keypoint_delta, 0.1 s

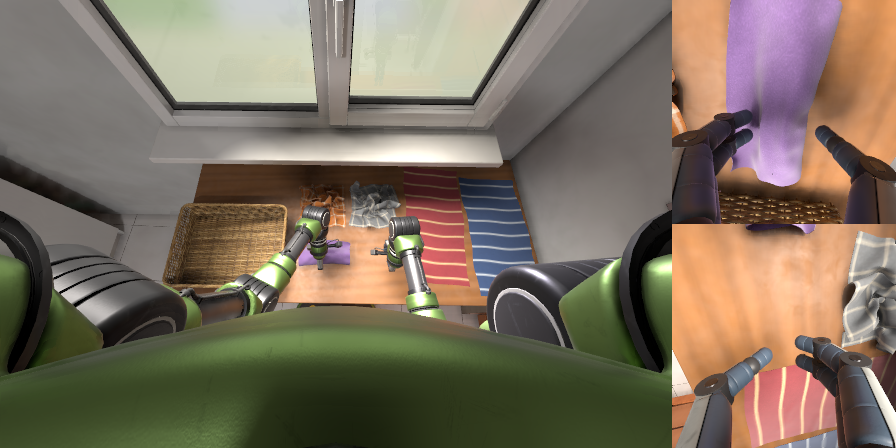R 199 926 232, 0 98 21, 0 -21 98, 24, tips 0 -21 146, 12 20 147, -12 20 147. L -62 990 250, 0 100 0, 5 0 -100, 69, tips 0 44 145, 12 -42 147, -12 -42 147. Base. Head 0 69. Camera 1027, 0 93 36, 100 0 0

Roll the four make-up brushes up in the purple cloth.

R500500500500501496500499504t500500500i500500500m500500500 L500514501500501507501501492t500497500i500503500m500503500 B500500500
